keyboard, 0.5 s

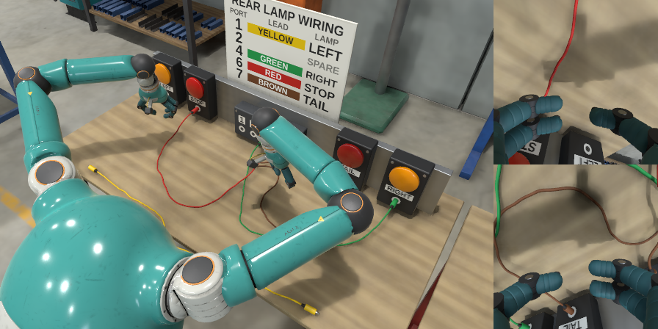R 108 823 799, 27 95 13, -37 -2 93, 26, tips 0 -22 129, 12 21 131, -12 21 130. L -295 824 1100, 3 96 29, -99 0 11, 26, tips 0 22 129, 12 -21 131, -12 -21 131. Base. Camera 930, 0 69 72, 100 0 0

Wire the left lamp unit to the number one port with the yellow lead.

R> d49 r4 s112 e25 x1 L> a53 r3 s39 q26 j1
